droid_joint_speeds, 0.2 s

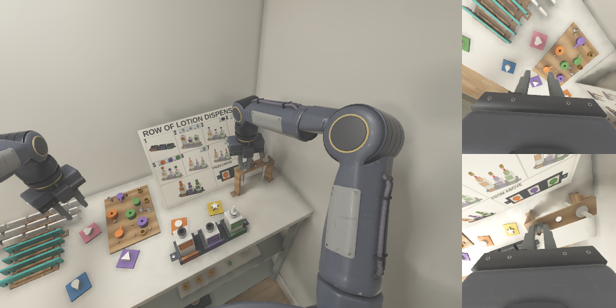R joints -5 41 11 76 -28 71 25, 553 -149 149, 0 0 -100, 0 -100 0, 17. L joints 8 16 -4 94 -20 66 47, 441 351 182, 0 0 -100, 78 -62 0, 35. Torso joints 529. Base. Camera 54 -14 697, 71 -13 -69, -17 -98 0

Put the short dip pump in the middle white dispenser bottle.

[0.00, 0.00, 0.00, 0.00, 0.00, 0.01, 0.00, 1.00, 0.00, 0.00, 0.00, 0.00, 0.00, 0.00, 0.00, 0.68, 0.000, 0.000, 0.000, 0.00]
